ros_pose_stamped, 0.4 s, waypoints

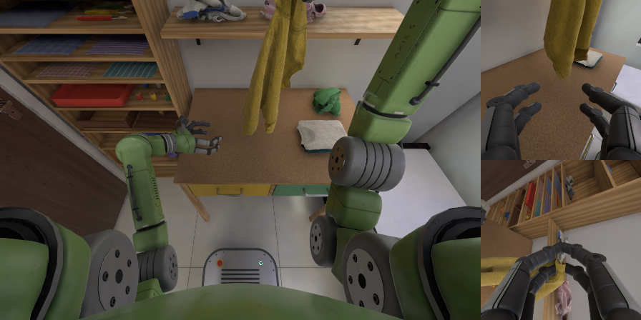R 558 -85 1433, 67 68 -30, 41 0 91, 0, tips 18 -4 146, 18 5 147, -18 9 145, -18 -8 145. L 521 105 1021, 57 -70 -43, -78 -63 0, 64, tips 19 40 146, 18 -40 147, -18 -40 147, -18 40 146. Base. Head 0 57. Camera 100 0 1509, 54 0 -84, 0 -100 0
right_pose: {position: {x: 0.5579, y: -0.0845, z: 1.4329}, orientation: {x: 0.410, y: 0.693, z: 0.576, w: 0.140}}
right_gripper: {position: 0.0000}
right_thumb: {thumb_x: 0.0184, thumb_y: -0.0038, thumb_z: 0.1465}
right_index: {index_x: 0.0184, index_y: 0.0054, index_z: 0.1471}
right_middle: {middle_x: -0.0184, middle_y: 0.0085, middle_z: 0.1452}
right_ring: {ring_x: -0.0184, ring_y: -0.0081, ring_z: 0.1450}
left_pose: {position: {x: 0.5211, y: 0.1050, z: 1.0210}, orientation: {x: 0.763, y: -0.366, z: 0.481, w: 0.229}}
left_gripper: {position: 0.0640}
left_thumb: {thumb_x: 0.0185, thumb_y: 0.0399, thumb_z: 0.1464}
left_index: {index_x: 0.0184, index_y: -0.0401, index_z: 0.1466}
left_middle: {middle_x: -0.0184, middle_y: -0.0401, middle_z: 0.1466}
left_ring: {ring_x: -0.0184, ring_y: 0.0401, ring_z: 0.1462}
base: {forward: 0.0000, left: 0.0000, turn_left: 0.000}
head: {pan: -0.001, tilt: 1.000}

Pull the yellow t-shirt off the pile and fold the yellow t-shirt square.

right_pose: {position: {x: 0.5618, y: -0.0842, z: 1.4313}, orientation: {x: 0.411, y: 0.694, z: 0.576, w: 0.139}}
right_thumb: {thumb_x: 0.0184, thumb_y: 0.0216, thumb_z: 0.1302}
right_index: {index_x: 0.0184, index_y: -0.0315, index_z: 0.1213}
right_middle: {middle_x: -0.0184, middle_y: -0.0239, middle_z: 0.1243}
right_ring: {ring_x: -0.0184, ring_y: 0.0244, ring_z: 0.1243}
left_pose: {position: {x: 0.5239, y: 0.1050, z: 1.0196}, orientation: {x: 0.764, y: -0.366, z: 0.479, w: 0.230}}
left_gripper: {position: 0.0644}
left_thumb: {thumb_x: 0.0185, thumb_y: 0.0401, thumb_z: 0.1464}
left_index: {index_x: 0.0184, index_y: -0.0399, index_z: 0.1466}
left_middle: {middle_x: -0.0184, middle_y: -0.0399, middle_z: 0.1467}
left_ring: {ring_x: -0.0184, ring_y: 0.0399, ring_z: 0.1462}
